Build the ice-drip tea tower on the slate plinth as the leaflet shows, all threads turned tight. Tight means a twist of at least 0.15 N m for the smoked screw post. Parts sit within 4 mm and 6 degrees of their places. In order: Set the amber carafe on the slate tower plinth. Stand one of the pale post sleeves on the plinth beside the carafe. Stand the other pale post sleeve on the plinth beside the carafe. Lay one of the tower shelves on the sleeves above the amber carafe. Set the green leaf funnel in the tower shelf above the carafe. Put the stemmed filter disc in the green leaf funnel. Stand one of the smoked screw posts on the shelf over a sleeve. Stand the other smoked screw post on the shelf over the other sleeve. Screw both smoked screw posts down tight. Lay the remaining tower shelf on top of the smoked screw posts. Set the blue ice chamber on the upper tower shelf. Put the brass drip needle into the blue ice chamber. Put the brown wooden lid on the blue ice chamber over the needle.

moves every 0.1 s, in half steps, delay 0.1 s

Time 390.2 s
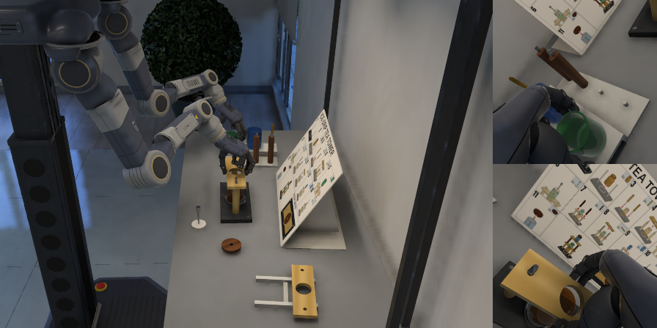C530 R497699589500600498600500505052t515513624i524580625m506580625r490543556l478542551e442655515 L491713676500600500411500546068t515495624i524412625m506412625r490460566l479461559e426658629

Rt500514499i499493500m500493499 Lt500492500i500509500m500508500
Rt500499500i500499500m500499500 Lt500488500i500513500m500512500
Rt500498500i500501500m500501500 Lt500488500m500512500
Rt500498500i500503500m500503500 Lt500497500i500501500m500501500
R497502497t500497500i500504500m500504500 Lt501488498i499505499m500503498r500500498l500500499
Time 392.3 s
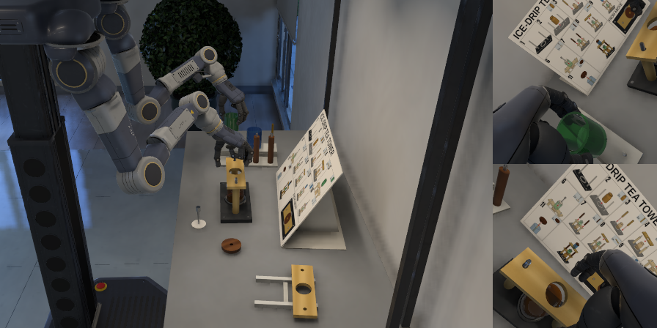C530 R492687583501600498596500529072t515503624i524590625m507590625r490540566l478539559e431659506 L493682650500600500411500545047t515485624i524422625m506423625r490458556l478459551e416662620

R445492447502450501500e349526517 L504478408t501482497
R451498452500454500500e344512563 L504482416
R453508451497454500500e365494576 L504484419
R447530445497446500500e395484557 L507484407
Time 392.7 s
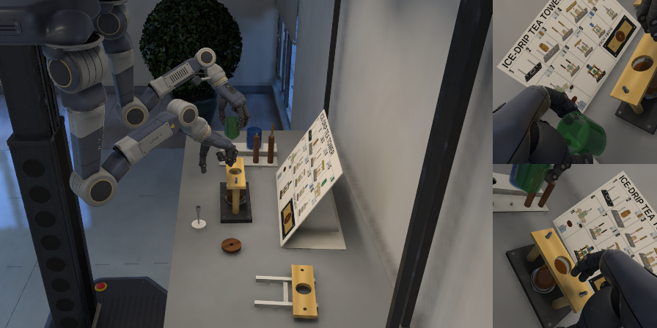C530 R480686572500600500579500561072t515503624i524590625m507590625r490540566l478539559e398662516 L494678630500600500411500545047t515484624i524422626m506423625r489457556l478459551e410662618

R448546444500442500500e430484529 L506482393
R457562455500442500500 L505482385
R472568468499446502500 L505488385
R485564481499458502500 L506500396
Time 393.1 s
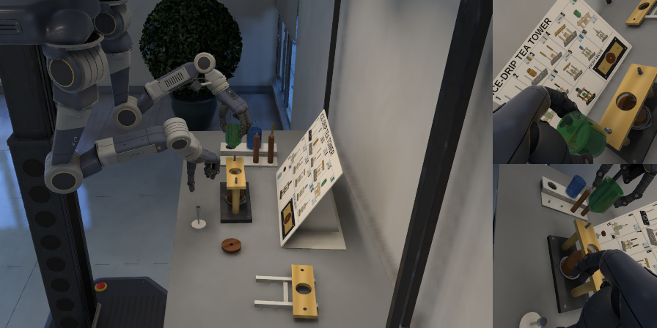C530 R471697562501600500547500588072t515503624i524590625m507590625r490540566l478539559e388659520 L495674606500600500411500546047t515484624i524422626m506423625r489457556l478459551e408662618

R494552492500470500500 L506516415
R497530497500484500500 L502528443
L499534470
L496522489
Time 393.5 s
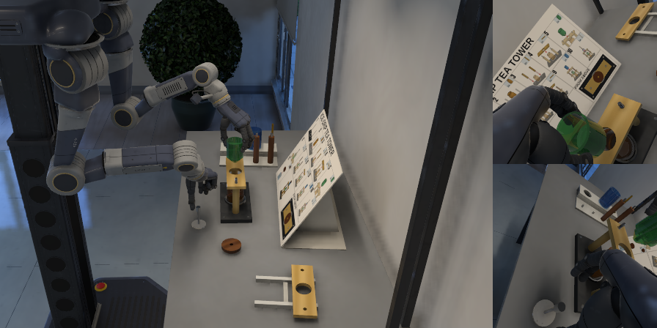C530 R469706560500600500529500596072t515503624i524590625m507590625r490540566l478539559e390660519 L497679590500600500411500545047t515484624i524422626m506423625r489457556l478459551e407663618

hold
hold
hold
hold
Rt500499500i499503500m499494499
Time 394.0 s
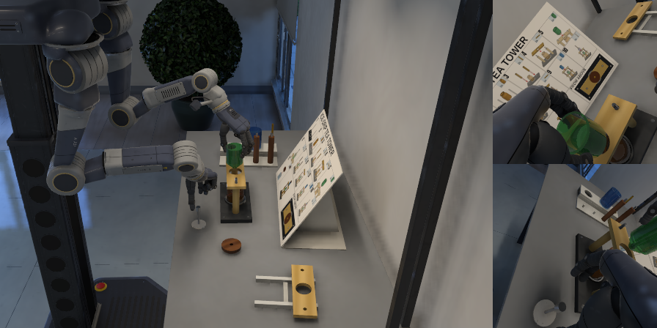C530 R469706560500600500530500596072t515503624i524590625m507590625r490540566l478539559e390660519 L496681589500600500411500546047t515484624i524422626m506423625r489457556l478459551e407663618

Rt500494500i496508500m498478491
Rt500489500i494510500m499458470
R497500500t500487499i494511499m500461455
Rt500491498i495508498m502476463
